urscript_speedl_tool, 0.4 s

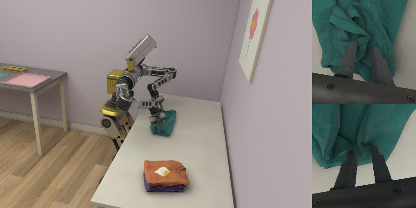R 116 922 1579, 38 92 -7, 90 -35 27, 24. L 112 904 1867, 40 91 -7, -84 40 36, 24. Base. Camera 1735, 3 41 91, 100 -8 0

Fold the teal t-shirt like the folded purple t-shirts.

speedl(in_tool([0.002, -0.003, -0.032, 0.12, 0.06, -0.05]), a=5) # right
rq_move(200) # right
speedl(in_tool([0.002, 0.006, -0.037, -0.12, 0.03, 0.00]), a=5) # left
rq_move(199) # left
set_base([0.000, 0.000, 0.000])
